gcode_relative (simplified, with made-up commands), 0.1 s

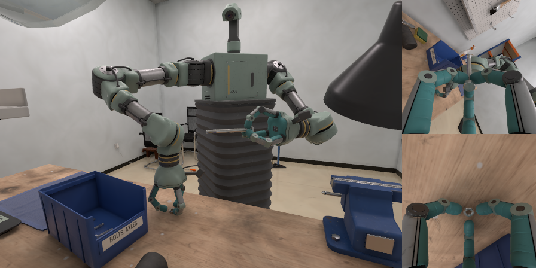R 375 -403 7, 0 0 -100, 71 -71 -1, 27, tips 0 -21 133, 19 11 132, -18 11 133. L 478 -217 254, -9 -100 3, 0 3 100, 4, tips 0 11 132, 9 -5 132, -8 -5 132. Camera 933 -500 354, -92 33 -20, 34 94 -3

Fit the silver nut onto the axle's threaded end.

T1 G91 G1 X-0.4 Y-0.1 Z-0.2 A0.0 B0.0 C0.0 S27.2
T2 G91 G1 X0.0 Y0.0 Z0.0 A0.0 B0.0 C0.0 S5.8
